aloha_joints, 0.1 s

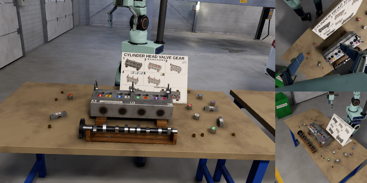R joints 11 5 22 104 -2 71 12, 426 71 1218, 0 0 -100, 0 100 0, 138. Torso joints 446. Base. Camera 1555 663 1387, -85 -35 -39, -41 91 7
[0.192, 0.079, 0.391, 1.822, -0.033, 1.247, 0.209, 1.00, 0.446, 0.000, 0.000, 0.000]

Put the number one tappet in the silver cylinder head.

[0.191, 0.078, 0.391, 1.823, -0.032, 1.247, 0.209, 1.00, 0.446, 0.028, -0.002, 0.118]
